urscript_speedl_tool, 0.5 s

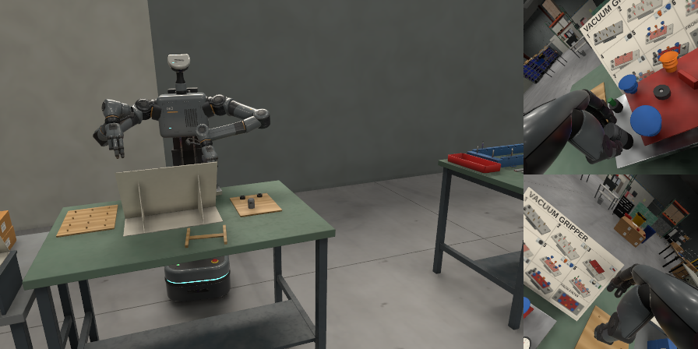R -651 390 1693, 1 100 0, 30 -1 -96, 61, tips 17 8 124, 27 85 125, 6 85 125, -13 40 67. L -293 565 1937, 0 100 0, -47 0 88, 29, tips 16 -24 123, 26 -69 124, 6 -70 124, -14 -43 56. Base. Camera 692, -1 29 96, 100 4 0

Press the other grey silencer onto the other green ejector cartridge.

speedl(in_tool([0.000, 0.000, 0.000, 0.00, 0.00, 0.00]), a=5) # right
rq_move(94) # right
set_thumb([0.000, 0.000, 0.000]) # right
set_index([0.000, 0.000, 0.000]) # right
set_middle([0.000, 0.000, 0.000]) # right
set_ring([0.000, 0.000, 0.000]) # right
speedl(in_tool([-0.025, -0.087, -0.062, 0.00, 0.00, 0.00]), a=5) # left
rq_move(135) # left
set_thumb([0.002, 0.016, 0.000]) # left
set_index([0.002, -0.016, 0.000]) # left
set_middle([0.000, -0.013, 0.000]) # left
set_ring([0.000, 0.003, 0.016]) # left
set_base([0.000, 0.000, 0.000])
